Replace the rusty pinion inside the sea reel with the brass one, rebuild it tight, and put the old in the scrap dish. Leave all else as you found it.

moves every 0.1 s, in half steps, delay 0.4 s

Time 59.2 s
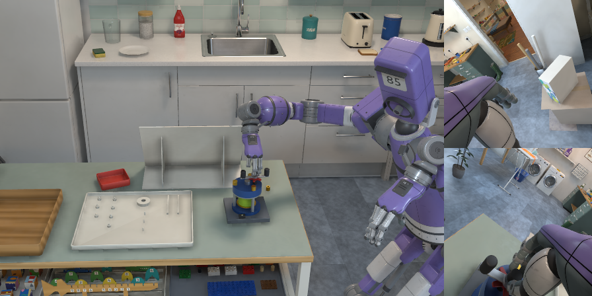C528 R535745676500600500511500401013t515532624i524561625m506559624r490541557e593709732 L605691516500600500583500556096t515512623i521394624m504394625r487393622e678690503

Rt501511497
hold
hold
R501502498
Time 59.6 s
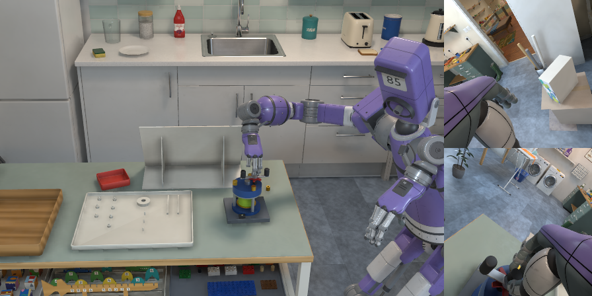C528 R535744675500600500511500401012t515533624i523561626m506559625r490543556e593709732 L605691516500600500583500556096t515512623i521394624m504394625r487393622e678690503

hold
hold
R500500500
hold
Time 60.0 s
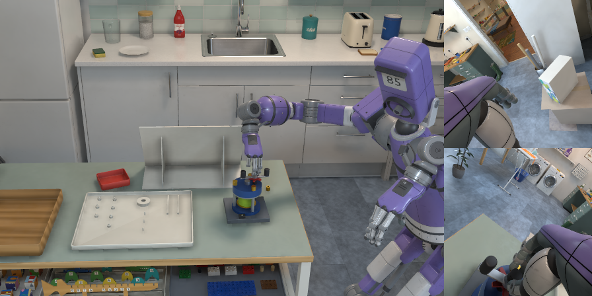C528 R535744676500600500511500401012t515533624i523561626m506559625r490543556e593709732 L605691516500600500583500556096t515512623i521394624m504394625r487393622e678690503

R501488498500502500500
R500466496500504500500
R496458473500520500500e494484499
R491468437500542500500e493488496
R489484407500556500500
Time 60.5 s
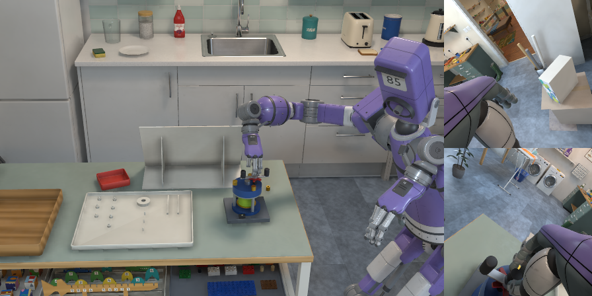C528 R536744675500600500511500401012t515533624i523561626m506559625r490543556e593709733 L605691516500600500583500556096t515512623i521394624m504394625r487393622e678690503

R488500395500556500500
R489510394498552499500
R489514389497548501500t502510497
R488516391499546502500
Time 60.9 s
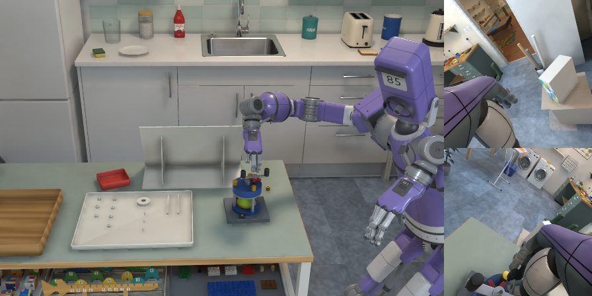C528 R535738672500600500501500400012t515533624i523561626m506559625r490543556e592707732 L605691516500600500583500556096t515512623i521394624m504394625r487393622e678690503

R489520394499546502500
R489532398499550502500
R489548405500554500500
R489568419500556500500
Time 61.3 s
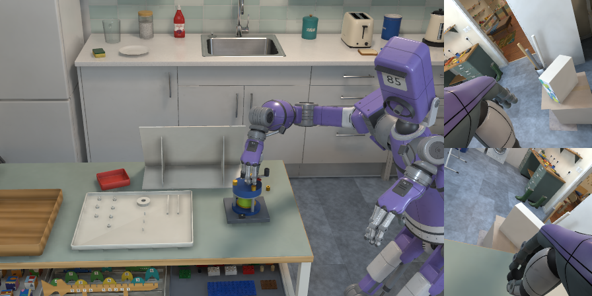C528 R533738650501600500463500407012t515533624i523561626m506559625r490543556e585710725 L605691516500600500583500556096t515512623i521394624m504394625r487393622e678690503

R491586437500558500500
R495598457501556503500e499552444
R498606472501552503500
R499610488502548501500
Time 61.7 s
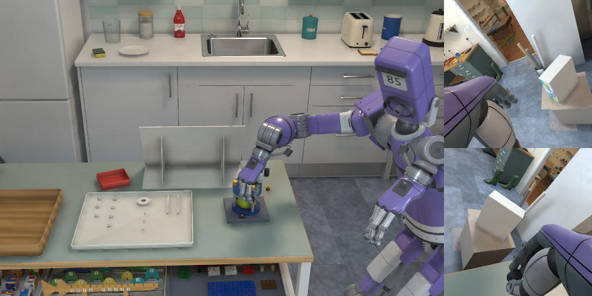C528 R530744629500600500434500425012t516533624i523561626m506559625r490543556e577716710 L605691516500600500583500556096t515512623i521394624m504394625r487393622e678690503

R500608496500544500500
R500594500500532500500
R502570501500516500500
R502548501
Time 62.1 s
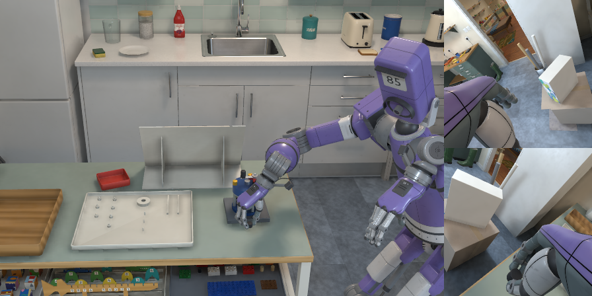C528 R528764616500600500408500460012t516533624i523561626m506559625r490543556e576727697 L605691516500600500583500556096t515512623i521394624m504394625r487393622e678690503

R502532501e505506498
R500520500t500510497m499497499
hold
hold
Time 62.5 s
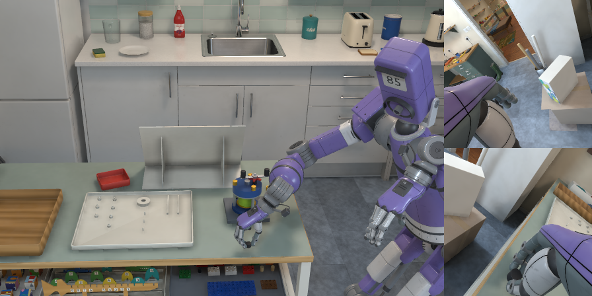C528 R528781616500600499402500482012t516533624i523561626m506559625r490543556e580736691 L605691516500600500583500556096t515512623i521394624m504394625r487393622e678690503

Rt500512497
hold
R499506502t500506498i500497499m500498499
R499508502t500499500i500499500m500499500
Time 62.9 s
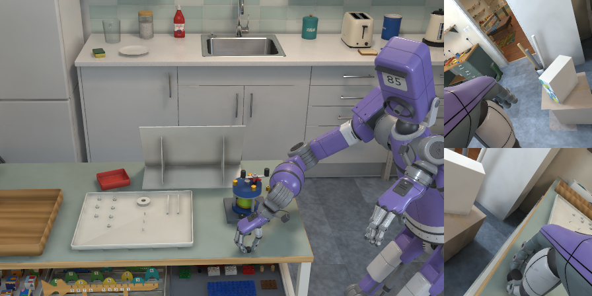C528 R529787616500600499402500483012t516532624i523560625m506559625r490543556e581737691 L605691516500600500583500556096t515512623i521394624m504394625r487393622e678690503

R499510502i500501500m500501500
Rt500498500i500502500m500502500
R501508503t500498500i500503500m500503500
R501506503t500497500i500504500m500503500
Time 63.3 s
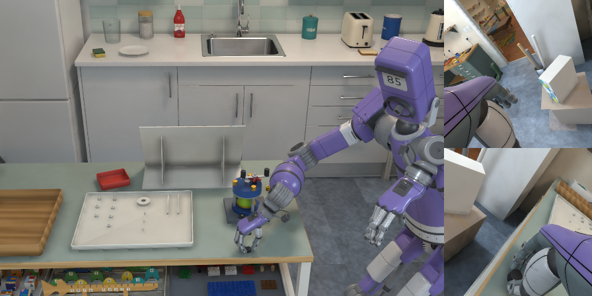C528 R529787615500600499402500483012t515533624i523560625m505559625r490543556e581737691 L605691516500600500583500556096t515512623i521394624m504394625r487393622e678690503

R501492503502496501500t500492500i500508500m500507500r500498504
R501472503502488501500t500491500i500509500r500497506
R500442500500478500500t500495500i500505500m501505500r500498507
R500416500500468500500t500499500i500501500r500499506
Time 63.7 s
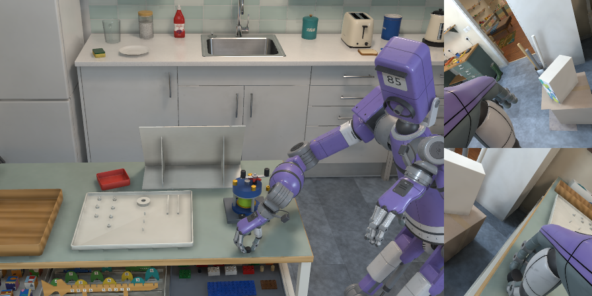C528 R528787615500600499402500483015t515531624i524561625m505561625r490543556e581737691 L605691516500600500583500556096t515512623i521394624m504394625r487393622e678690503

R501400503500462500500t500502500i500499500r500500504e477446533
R499394506500460500500r500500503e476440535
R499398515500458500500i500499500
R498398526500454500500
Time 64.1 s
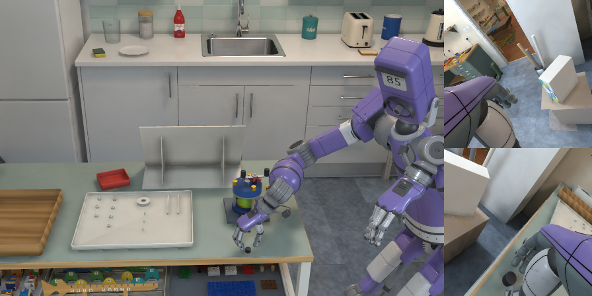C528 R528783616500600500403500477029t515524624i523569625m505567625r490541560e580735693 L605691516500600500583500556096t515512623i521394624m504394625r487393622e678690503

R497406541499452497500
R495416558499450497500
R494428575500450500500
R492444588500452500500
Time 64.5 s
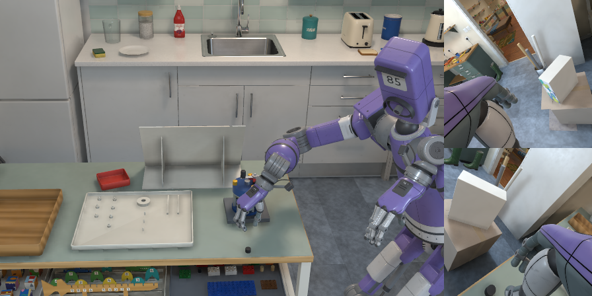C528 R528763616499600500412499452029t515525624i523569625m506568625r490541565e576724700 L605691516500600500583500556096t515512623i521394624m504394625r487393622e678690503

R491460598501456498500
R492470601501458498500
R493476604500458500500
R494478602500458500500
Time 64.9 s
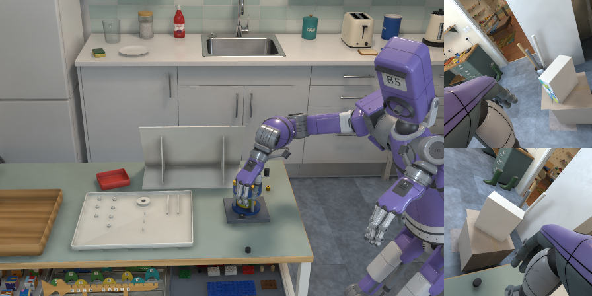C528 R528742628499600500437499422028t515525624i523568625m506568625r490541566e577713711 L605691516500600500583500556096t515512623i521394624m504394625r487393622e678690503

R494482602501456498500
R494488597501448498500
R493494586500448500500
R495500564500456500500
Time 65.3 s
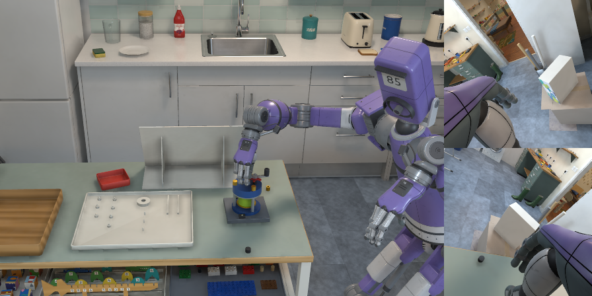C528 R526736646500600500461500408028t515525624i523568625m506568625r490541566e582708722 L605691516500600500583500556096t515512623i521394624m504394625r487393622e678690503

R497502541503470499500
R498500517503486499500
R501500503e499490502
Re501492503
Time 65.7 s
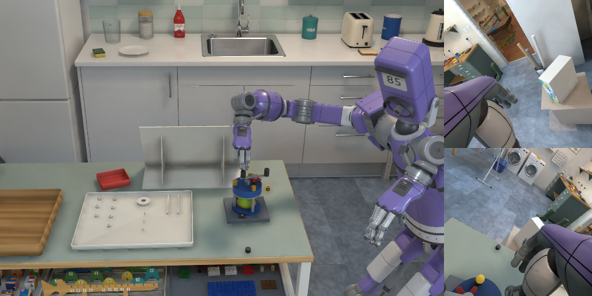C528 R525732667500600499493499400028t515525624i523568625m506568625r490541566e584706725 L605691516500600500583500556096t515512623i521394624m504394625r487393622e678690503

R500500500
hold
R498512499500496500500t500501500
R499528497502488501500t500505499i500498499m500498499r500500499
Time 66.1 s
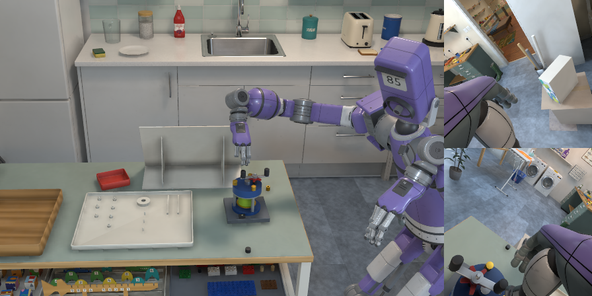C528 R524732674500600499511499401028t515525624i523568625m506568625r490541566e583705724 L605691516500600500583500556096t515512623i521394624m504394625r487393622e678690503

R500544496502486501500t500501500i500499500m499500500r500499500
R500552496500490500500t500504500i500498500m500498500r500500499
R499550497t500508498i500496499m500496499r500500497
R500538500t500498501i500501501m500500501r500500501
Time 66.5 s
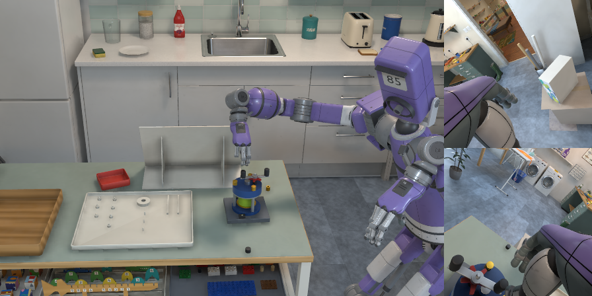C528 R524732674500600499511499401028t515525624i523568625m506568625r490541566e583704724 L605691516500600500583500556096t515512623i521394624m504394625r487393622e678690503

R500522500i500502501m500502501
R500508500i500503501
hold
hold
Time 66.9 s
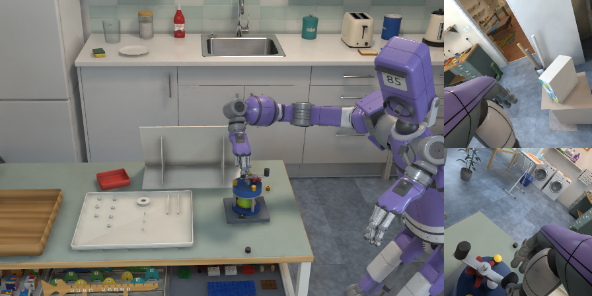C528 R524741673500600500519500402023t515529624i523567625m506567625r490540565e582708722 L605691516500600500583500556096t515512623i521394624m504394625r487393622e678690503

hold
Rt500507500i500495500m500495500
hold
Rt500507500i500494500m500495500
Rt500506500i500494500m500495500
Rt500505500i500494500m500495500
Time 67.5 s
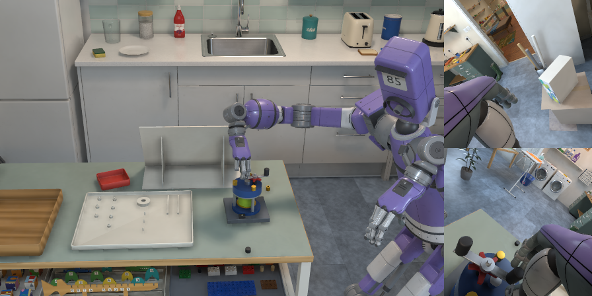C528 R524745673500600500519500402027t515526625i523568626m506568625r490540566e583709722 L605691516500600500583500556096t515512623i521394624m504394625r487393622e678690503

Rt500500499i500499500m500494500
Rt500507497i499496498m500497498r500500499
Rt501518494i499492497m500494497r500500497
Rt502525491i498489496m499492495
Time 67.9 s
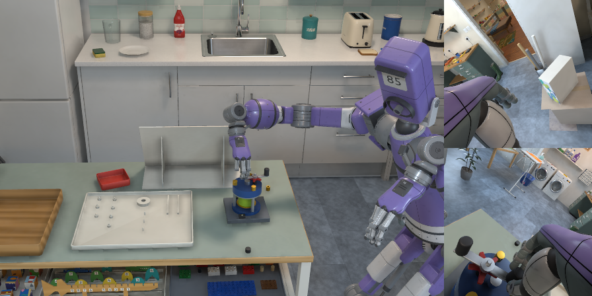C528 R524745673500600500519500402014t515533625i524562626m506562626r490540566e583709722 L605691516500600500583500556096t515512623i521394624m504394625r487393622e678690503

Rt502520493i498491497m500493496r500500497
Ri498490496m500492496r500500497
Rt502519493i498489496r500500497
Rr500500497
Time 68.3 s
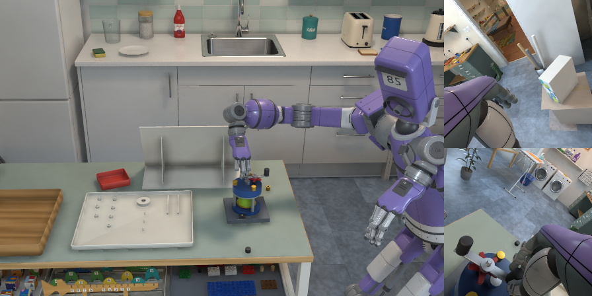C528 R524745673500600500519500402013t515533625i524561626m506560626r490540566e583709722 L605691516500600500583500556096t515512623i521394624m504394625r487393622e678690503

Rt502520493m499491496r500500497
Ri498488496
R500494500t502521492r500501497
R500482500t503522492
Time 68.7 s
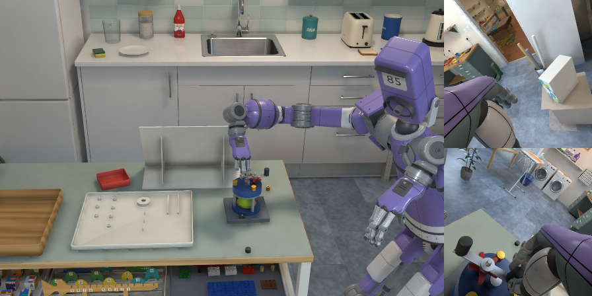C528 R524745673500600500519500402010t515535624i524561625m507560625r490540561e583709722 L605691516500600500583500556096t515512623i521394624m504394625r487393622e678690503

R498470499i497487496m500490496
R498464499t503522491r500501499
R504460491500508500500i497486495m500490495
R516452477500520500500t502524490i497485494m499489495r500502499
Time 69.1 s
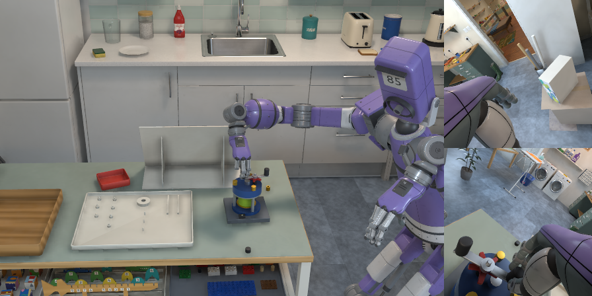C528 R524745673500600500519500402010t515535624i524561625m506560625r490540558e583709722 L605691516500600500583500556096t515512623i521394624m504394625r487393622e678690503

R530462457502540501500
R545484433502560501500e538492544
R556514419500570500500t503524490
R559530413498568499500
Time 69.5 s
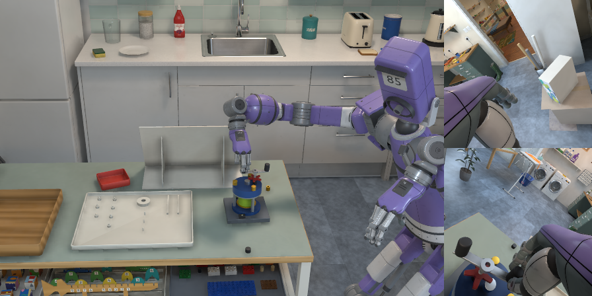C528 R525738673500600500517500401010t516536624i524561626m506560625r490542556e582707722 L605691516500600500583500556096t515512623i521394624m504394625r487393622e678690503

R555546418498568499500
R548558428498568499500
R541574440497572501500
R531588455497572501500
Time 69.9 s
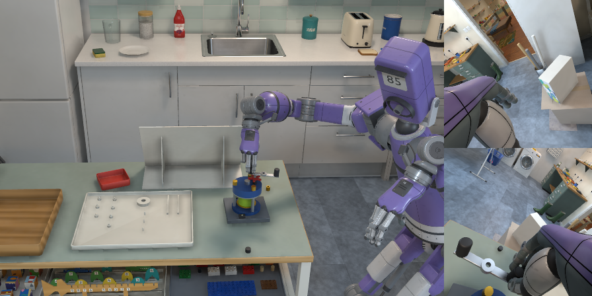C528 R533735661499600502480502402010t515536624i523561626m505560625r490543556e589706730 L605691516500600500583500556096t515512623i521394624m504394625r487393622e678690503

R522598469497574501500
R512600481497570501500
R505604489497566501500
R502604496500562500500e505568458
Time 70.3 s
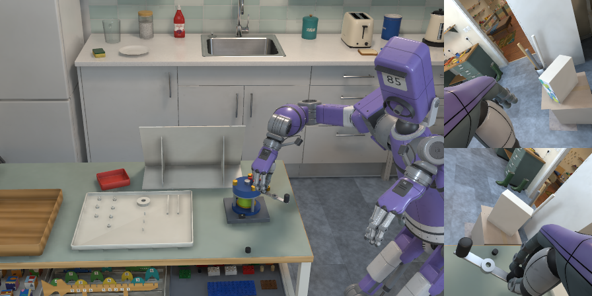C528 R543746646500600502436501423010t515536624i523561626m505560625r490543556e590710730 L605691516500600500583500556096t515512623i521394624m504394625r487393622e678690503

R500588500502544501500e505552467
R499566502502522501500e507534481
R499544502e508518493
R499528502
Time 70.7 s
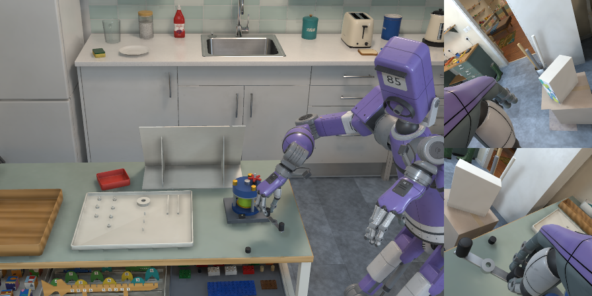C528 R546767641500600500407500463010t515536624i523561626m505560625r490543556e591725723 L605691516500600500583500556096t515512623i521394624m504394625r487393622e678690503

R498518499
R500508500
hold
hold
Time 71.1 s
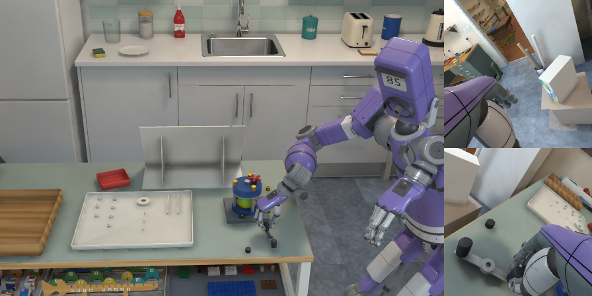C528 R546781641500600500401500483010t515536624i523561626m505560625r490543556e592732718 L605691516500600500583500556096t515512623i521394624m504394625r487393622e678690503

R500500500
Rt501512496i499492498m500494498
Rt501500500i500499500m500499500
Rt500499500i500501500m500501500
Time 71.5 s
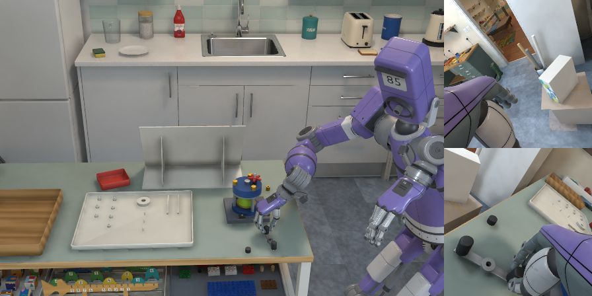C528 R546784641500600500402500483010t515536624i523561626m505560625r490543556e593733718 L605691516500600500583500556096t515512623i521394624m504394625r487393622e678690503

Rt500499500i500502500m500502500
Rt500499500i500503500m500503500
Rt500498500i500503500m500503500
Rt500491500i500508500m500508500r500498504
Rt500486500i500512500m501513500r500499505
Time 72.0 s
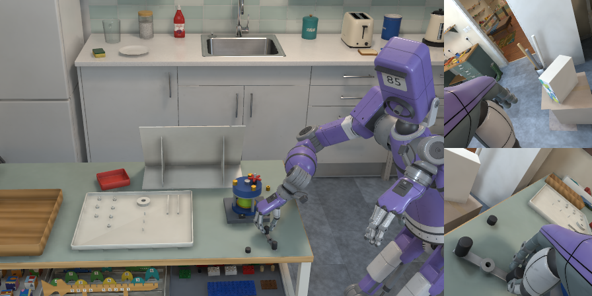C528 R546784641500600501402500483012t515534625i524562626m505560625r490543556e593733718 L605691516500600500583500556096t515512623i521394624m504394625r487393622e678690503

Rt500482500i500516500m501517500r500499505
Rt500482500i500517500m501518500r500499506
Rt500483500i500516500m500517500
Ri500510500m500510500r500499504
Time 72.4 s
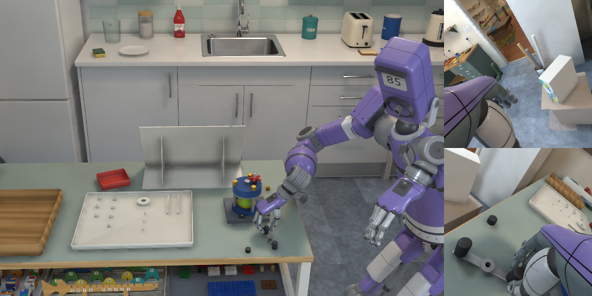C528 R546784641500600501402500483020t515531625i524566626m505565625r490543556e593733718 L605691516500600500583500556096t515512623i521394624m504394625r487393622e678690503

Ri500504499
hold
Rr500500501
hold
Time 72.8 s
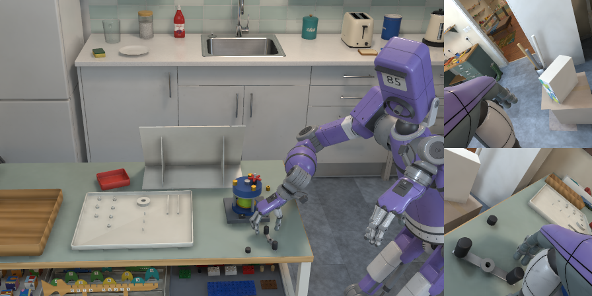C528 R546784641500600501402500483062t515510625i524586626m506586626r490541564e593733718 L605691516500600500583500556096t515512623i521394624m504394625r487393622e678690503

hold
R500498500
R500484500
R500460500
R500434500
R499410502
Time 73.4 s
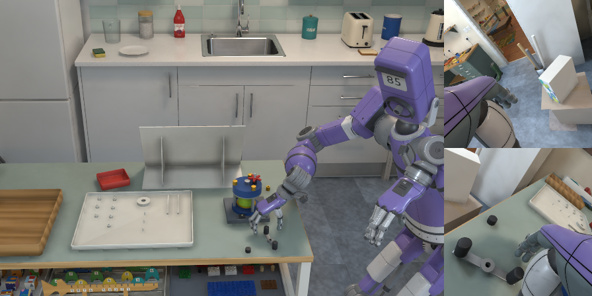C528 R546784641500600501402500483072t515503625i524590625m506590626r490541566e593733718 L605691516500600500583500556096t515512623i521394624m504394625r487393622e678690503

R496396507e474458507
R496390513e475450510
R491392527
R485402544
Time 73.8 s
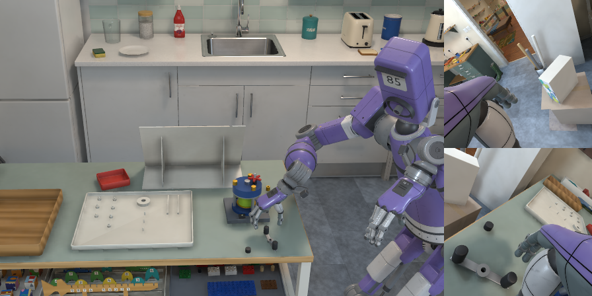C528 R546779641500600501402500483072t515503625i524590625m506590626r490541566e591731718 L605691516500600500583500556096t515512623i521394624m504394625r487393622e678690503

R478418565
R475442586
R471466597
R467480602
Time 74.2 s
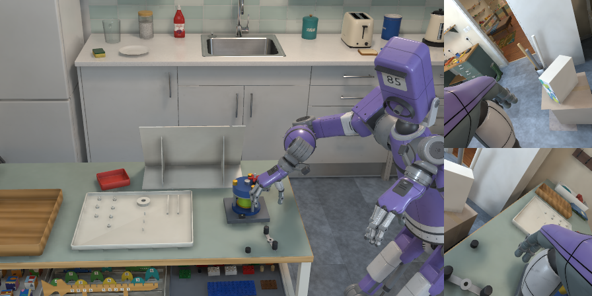C528 R545754643500600500402500483072t515503625i524590625m506590626r490541566e587722720 L605691516500600500583500556096t515512623i521394624m504394625r487393622e678690503

R469488592
R478496572
R487500543
R495500520
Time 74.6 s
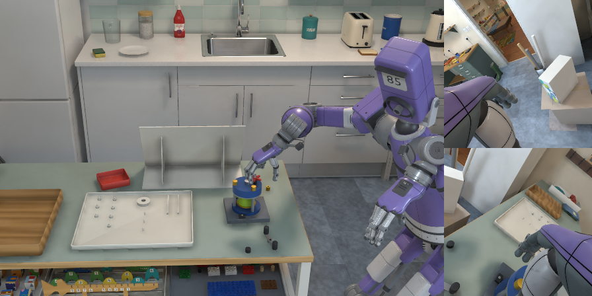C528 R541741660500600500402500482072t515503625i524590625m506590626r490541566e593711732 L605691516500600500583500556096t515512623i521394624m504394625r487393622e678690503

hold
hold
hold
hold
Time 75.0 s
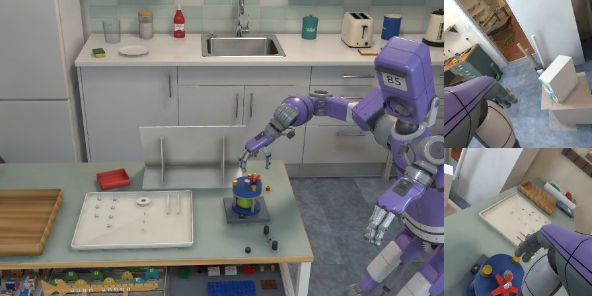C528 R536740675500600500402500482072t515503625i524590625m506590626r490541566e602703741 L605691516500600500583500556096t515512623i521394624m504394625r487393622e678690503

R479504492
R459506484
R437510475e454530463
R425516471
R442534478499500502500
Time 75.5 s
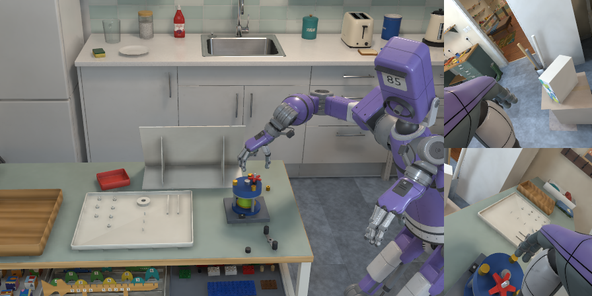C528 R536740675500600501402500483072t515503625i524590625m506590626r490541566e603703741 L605691516500600500583500556096t515512623i521394624m504394625r487393622e678690503

R472548488
R494546499
R500532500
R500516500
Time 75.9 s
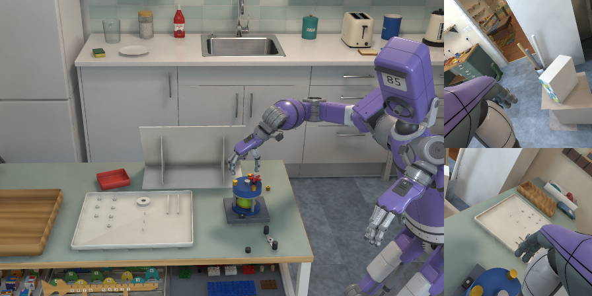C528 R524742671500600500402501482072t515503625i524590625m506590626r490541566e594709733 L605691516500600500583500556096t515512623i521394624m504394625r487393622e678690503

R500506500
hold
hold
R505500498
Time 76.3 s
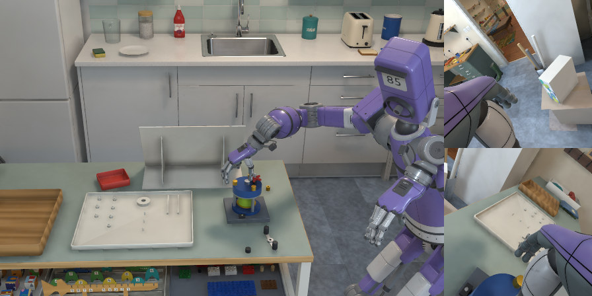C528 R520750670500600500402500482072t515503625i524590625m506590626r490541566e593713731 L605691516500600500583500556096t515512623i521394624m504394625r487393622e678690503

R511500496
R517500493
R522500491t501498499
R529500496t503495499
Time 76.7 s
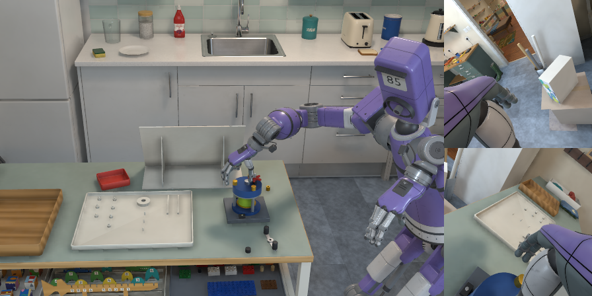C528 R520751669500600500402500483072t515503625i524590625m506590626r490541566e593713731 L605691516500600500583500556096t515512623i521394624m504394625r487393622e678690503

R534500504t503493499
R534502513t503489500
R533504523t502483500
R520500532t499485499
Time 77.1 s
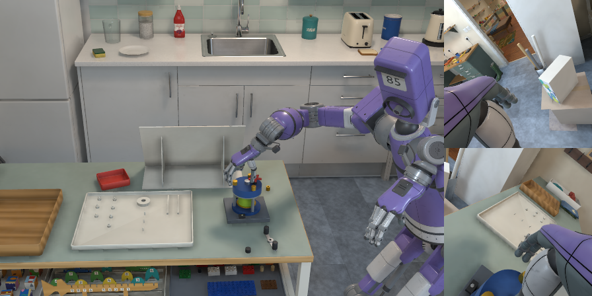C528 R524751668499600500402499482067t513509625i524590625m506590626r490541566e594713732 L605691516500600500583500556096t515512623i521394624m504394625r487393622e678690503

R505500538
R490500542t497494499m497494499
R480500544t496498499m495492499
R470500543t496500500m492491499
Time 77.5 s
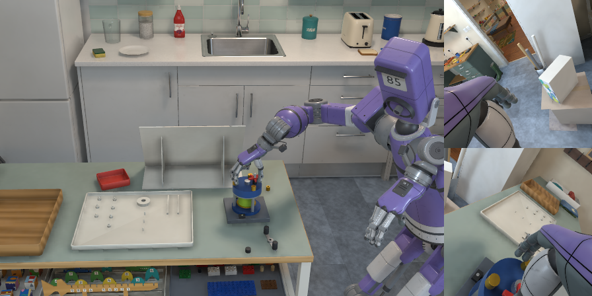C528 R530751671499600500402499482075t518502625i524590625m508595626r490541566e598710736 L605691516500600500583500556096t515512623i521394624m504394625r487393622e678690503

R461500537t496503500m491491499
R461498521t496504500m490489499
R462498504t496506501m491491500
R471498487502506501500t497508501m493492500
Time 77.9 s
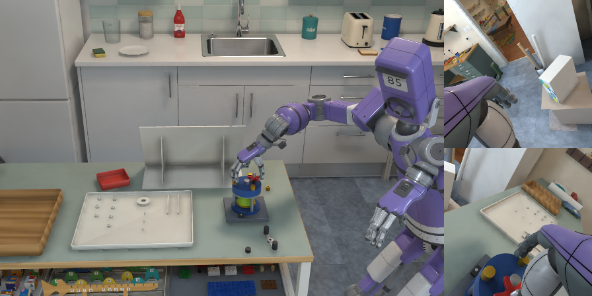C528 R529751674500600498402500479082t518495624i525590625m514596625r490541566e601708739 L605691515500600500583500556096t515512623i521394624m504394625r487393622e678690503

R478498469t500510501m496495500
R488498461t505513501m501503500
R497496456t512515502m504506501
R509496455t520516503e485506486
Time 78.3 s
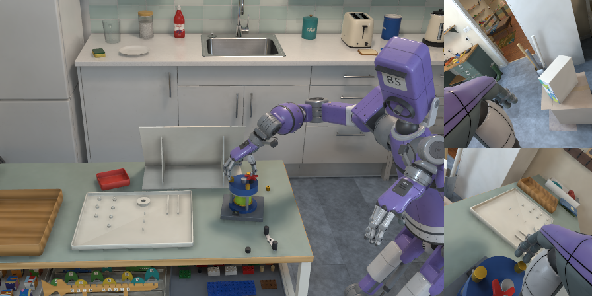C528 R522751678500600500402500481080t513494623i524590625m505589624r490541566e599709737 L605691516500600500583500556096t515512623i521394624m504394625r487393622e677690503

R517496457t525516503
R527500464t531516503
R534502477t535514503
R535506488t537511502
